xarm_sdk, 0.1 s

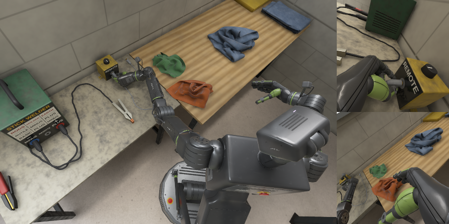R 361 -58 333, -3 85 -53, 99 -6 -15, 96, tips 15 -12 123, 21 106 124, 4 106 125, -13 107 122, -28 104 102. L 553 661 49, 50 72 -48, 82 -57 0, 2, tips 10 -36 123, 15 -61 126, 7 -45 63, -10 -43 56, -22 -41 51. Base. Camera -175 404 1022, 47 -8 -88, 8 -99 13
right.set_servo_cartesian([360.9, -58.4, 333.4, -164.2, -56.4, 73.3])
right.set_gripper_position(850)
right.move_thumb(14.9, -12.0, 123.1)
right.move_index(21.1, 105.6, 124.2)
right.move_middle(3.9, 106.3, 125.3)
right.move_ring(-12.5, 106.7, 121.6)
right.move_little(-28.2, 104.3, 102.2)
left.set_servo_cartesian([552.7, 660.5, 49.1, -179.7, -61.2, 55.2])
left.set_gripper_position(19)
left.move_thumb(10.3, -35.9, 123.0)
left.move_index(15.3, -61.3, 125.8)
left.move_middle(6.6, -44.8, 62.5)
left.move_ring(-10.4, -43.1, 56.0)
left.move_little(-21.6, -41.2, 51.3)
base.move(0.0, 0.0, 0.0)

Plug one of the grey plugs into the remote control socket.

right.set_servo_cartesian([361.2, -57.8, 333.4, -164.1, -56.3, 73.3])
left.set_servo_cartesian([559.8, 666.0, 51.1, -179.7, -61.7, 55.1])
left.set_gripper_position(0)
left.move_thumb(20.0, -70.0, 105.1)
left.move_index(23.5, -22.3, 104.6)
left.move_middle(6.5, -45.1, 63.2)
left.move_ring(-10.6, -43.4, 55.5)
left.move_little(-21.4, -41.4, 51.2)
base.move(0.1, 0.1, 0.0)
